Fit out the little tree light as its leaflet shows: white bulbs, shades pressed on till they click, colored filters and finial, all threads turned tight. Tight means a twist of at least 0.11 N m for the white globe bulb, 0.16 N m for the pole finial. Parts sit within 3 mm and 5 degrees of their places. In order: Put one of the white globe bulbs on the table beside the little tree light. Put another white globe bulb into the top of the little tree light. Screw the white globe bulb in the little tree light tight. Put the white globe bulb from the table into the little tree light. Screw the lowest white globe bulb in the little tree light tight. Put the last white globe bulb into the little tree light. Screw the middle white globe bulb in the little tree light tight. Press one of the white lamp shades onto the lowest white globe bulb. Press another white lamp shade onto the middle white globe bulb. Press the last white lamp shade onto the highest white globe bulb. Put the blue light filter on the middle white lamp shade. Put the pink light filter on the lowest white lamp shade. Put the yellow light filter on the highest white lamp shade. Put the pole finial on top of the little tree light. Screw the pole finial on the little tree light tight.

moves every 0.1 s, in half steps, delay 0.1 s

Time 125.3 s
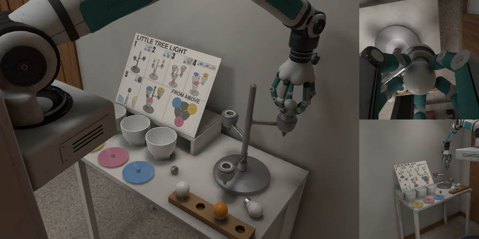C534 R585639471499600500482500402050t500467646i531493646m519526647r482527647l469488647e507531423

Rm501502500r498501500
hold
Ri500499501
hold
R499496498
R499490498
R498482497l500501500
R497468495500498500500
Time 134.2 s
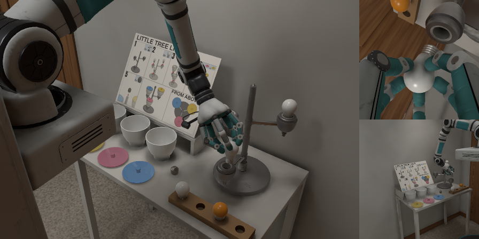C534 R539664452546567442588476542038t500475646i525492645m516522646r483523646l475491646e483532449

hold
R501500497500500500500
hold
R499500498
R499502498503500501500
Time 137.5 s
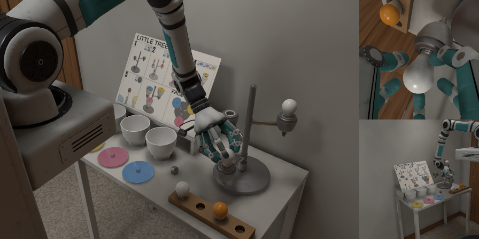C534 R538672454547569445587475542055t500465647i533489646m521528646r479529646l466489646e483537451

R501498497504496507500
R502496496508494514500
R503494493514490524500
R505494492517480536500
R507494491514468543500
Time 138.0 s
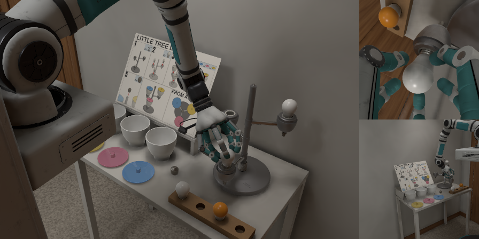C534 R538672454542577452587481545055t500465647i534489646m521528646r479529646l466489646e485532448

R505494492510458543500
R503496493505448539500
R502496496500442535500
R502496496498440532500
R501498495499440529500
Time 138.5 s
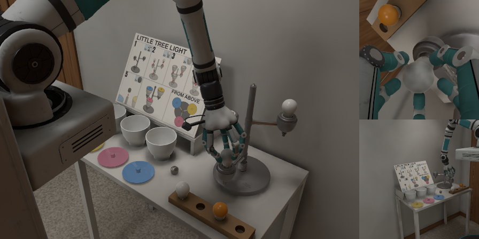C534 R538671453525592471563507578055t500465647i534489646m521528646r479529646l466489646e491522438

R501498495500440528500
R502498496501438525500
R502498496501438521500
R501498497502438520500
R501498497502438520500
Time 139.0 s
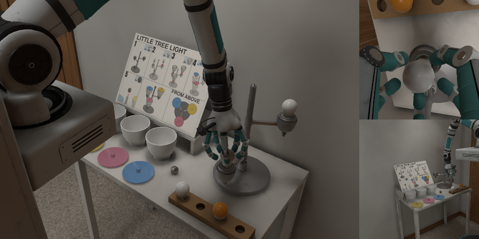C534 R539671452515597483506517598055t500465647i534489646m521528646r479529646l466489646e495520432

R501496495503436517500
R502496496504436514500
R500498496504434514500
R498500497503432512500
R501498497504428511500
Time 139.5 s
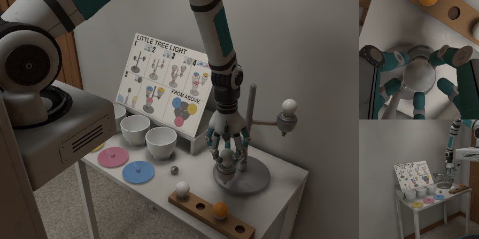C534 R539671452507599492446510584055t500465647i534489646m521528646r479529646l466489646e497518428

R501498497503422510500
R501498497502418508500
R501498497503416505500
R501498497503420505500
R498498497502438503500
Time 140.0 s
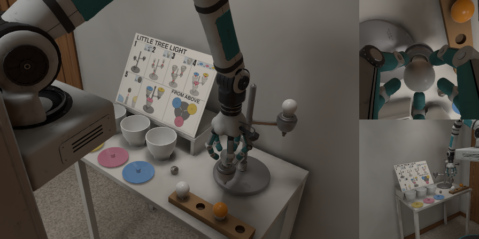C534 R539671452502600497405503533055t500465647i534489646m521528646r479529646l466489646e499518425

R499500498504460502500
R499498498503482501500
R499498498500496500500
hold
hold
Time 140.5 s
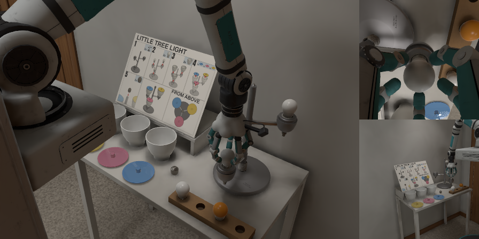C534 R539671452500600500400500492055t500465647i534489646m521528646r479529646l466489646e500518425

R499500498t500502500i499500500m499499500r501499500l501500500
Rt500506500i496501500m497496500r503496500l504501500
R499500498
R499500498t500506500i496502500r503496500l504501500
R499502498t500506500i496502500m497496500r503496500l504501500
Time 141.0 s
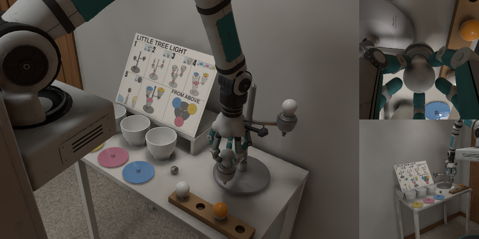C534 R539672452500600500400500492046t500470647i531490646m518525646r481526646l469490646e500519425

Rt500501499i496502500r503496500l504501500
R499502498500504500500t500500499i496501500m497496500r503496500l504502500
R499502498500510500500i501500500m500501500r500499500l504502500
R499502498500524500500i499500500m500499500r500499500l500501500
R499502498500542500500t500504499i495502498m497496498r503495498l504501498
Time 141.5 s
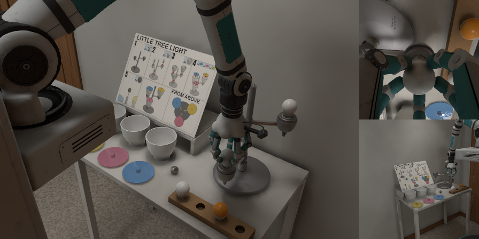C534 R539672452500600500400500498042t500471646i529491647m517523647r484523647l473491647e500519425

R499502498500568500500t500508497i490503496m493491495r506491495l509502496
R499500498500590500500t500510496i488504495m492489494r508489494l512503495
R499498498500600500500
R499498498500604500500
R498498497500604500500
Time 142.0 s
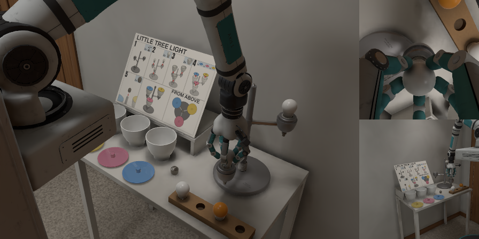C534 R539673452500600500427500568039t500472646i527492646m516522646r484522646l474492646e500520425

R498498497500602500500
R498498497500602500500
R498498497500602500500
R496498498500602500500
R497498499500602500500
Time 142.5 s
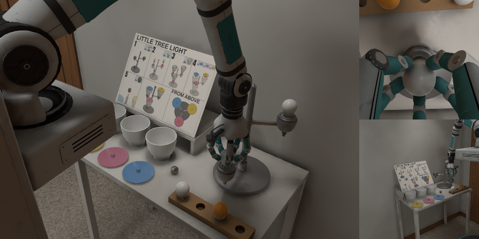C534 R539673452500600500516500599039t500472646i527492646m516522646r484522646l474492646e500520425

R497498499500602500500
R496498498500602500500
R496498498500602500500
R497498499500604500500i489502496m493491495l511502495
R497498499500604500500
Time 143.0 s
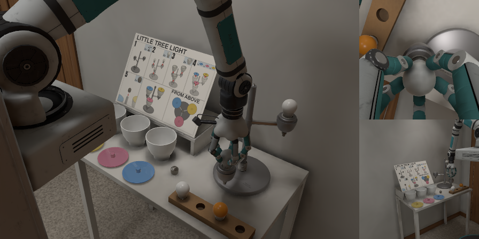C534 R539673452500600500591500541039t500472646i527492646m516522646r484522646l474492646e500520425

R497498499502602499500
R497498499502602499500
R497498499500602500500
R497496499500602500500
R497496499500602500500
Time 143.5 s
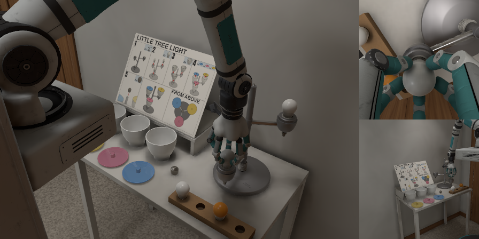C534 R539673452500600500584500446039t500472646i527492646m516522646r484522646l474492646e501520425

R497496499500602500500
R498496501500596500500
R498496501500560500500
hold
hold
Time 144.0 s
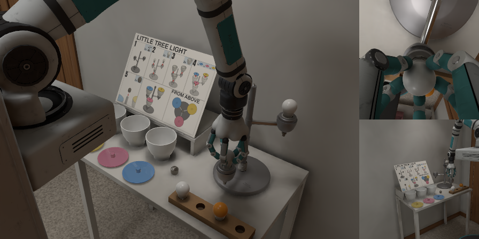C534 R539673452500600500525500403039t500472646i527492646m516522646r484522646l474492646e501520425

hold
Rt500504499i494501498m496495498r504494498l506501498
R500496500500496500500t500499500i499500500m500499500r500499500l501500500
R500496500500494500500i501500500m500501500r500501500l499500500
R497496499500492500500m501501500r500501500
R497496499502488499500t500499499i501499499r500501499l499500499
R499498498502478499500t500499500
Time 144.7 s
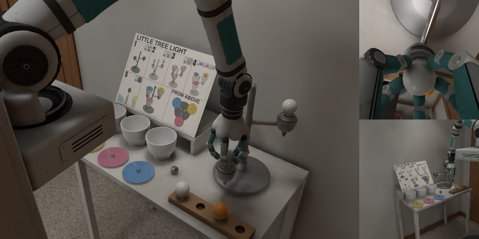C534 R539673452500600500527500404042t500471646i528492647m517523647r483524647l473491647e500520425

R499498498500446500500t500497500i503498500m502502499r498502499l497499500
R499498498500414500500
R500498500500400500500i502499500
R499498498500398500500m501501500r499502500l498499500
R499498498500396500500t500499500
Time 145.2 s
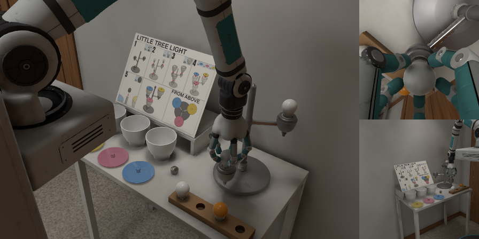C534 R539673452500600500577500436048t500468646i531490646m519526646r482526646l470491646e500520425

R499498498500396500500
R499498498500398500500m500501501r499500501
R499498498500398500500l499500501
R499498498500396500500
R499498498500396500500
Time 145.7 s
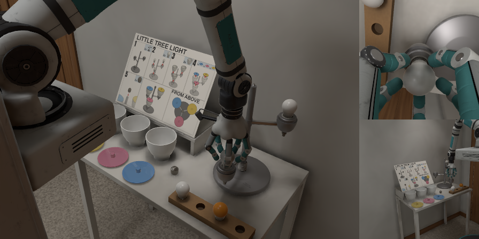C534 R539673452500600500595500530050t500467646i531490646m519527647r480527647l469490646e500520425

R499498498500398500500i501500501
R499498498500398500500
R500500500500398500500
R500500500500396500500
R499498498500396500500
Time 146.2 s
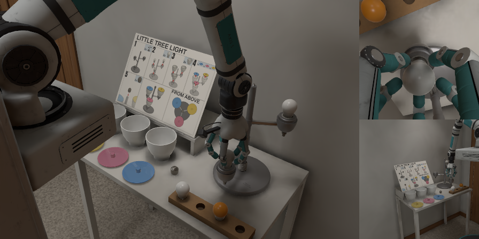C534 R539673452500600500537500593050t500467646i532490647m519527647r480527647l468490647e500520425

R499498498500398500500
R499498498500398500500
R499498498500396500500
R499498498500396500500
R499498498500398500500
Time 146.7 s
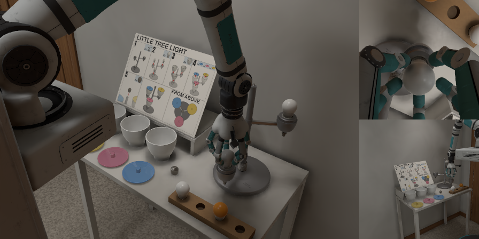C534 R539673452500600500442500581050t500467646i532490647m519527647r480527647l468490647e500520425

R499498498502398499500
R499498498502404499500
R499498498500442500500
R499498498500480500500
hold
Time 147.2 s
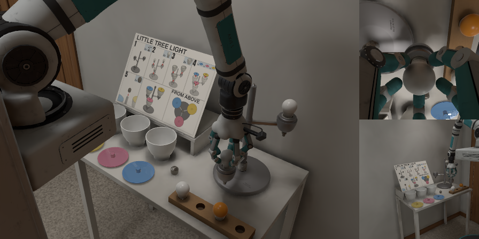C534 R539673452500600500400500501050t500467646i532490647m519527647r480527647l468490647e500520425

hold
hold
hold
R499498498500502500500t500502501i496501500m498497500r503497500l504501500
R499498498500504500500t500504501i494502500m497495500r504495500l506502500
R499498498500506500500
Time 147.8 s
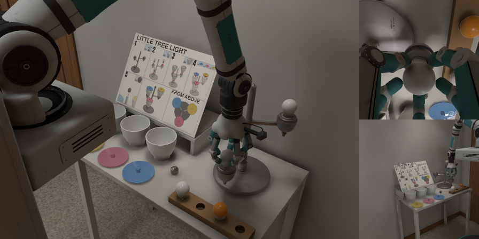C534 R539673452500600500400500500048t500468647i531490647m519526647r481526647l470490647e500520425

R499498498500506500500t500506500i494502500m497495500r504495500l506502500
R499498498500510500500t500506499i494502499m497495499r504495499l501500499
R499500498500522500500t500502499i497501499m499498499r502498499l503501499
R499500498500554500500t500504498i493502497m496494497r504494497l508502497
R499500498500586500500t500508496i489504494m493491494r507490494l513504494
